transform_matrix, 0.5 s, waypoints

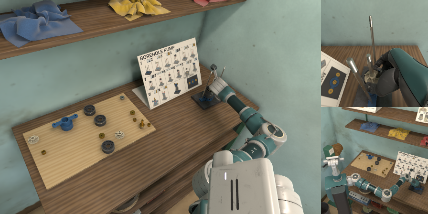R 13 -856 112, 37 -52 -77, -81 -58 0, 22, tips 15 21 125, 15 71 125, 6 44 74, -10 40 66, -21 39 59. Base. Camera 226 129 886, 4 -69 -72, -98 -18 12
matrix: 0.445 -0.815 0.371 0.013 -0.624 -0.579 -0.524 -0.856 0.642 0.001 -0.767 0.112; gripper: 0.022; thumb: 0.015 0.021 0.125; index: 0.015 0.071 0.125; middle: 0.006 0.044 0.074; ring: -0.010 0.040 0.066; little: -0.021 0.039 0.059
base: 0.000 0.000 0.000

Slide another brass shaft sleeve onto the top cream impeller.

matrix: 0.449 -0.811 0.375 0.012 -0.622 -0.585 -0.521 -0.833 0.642 0.001 -0.767 0.230; gripper: 0.015; thumb: 0.015 0.026 0.124; index: 0.015 0.067 0.125; middle: 0.007 0.043 0.074
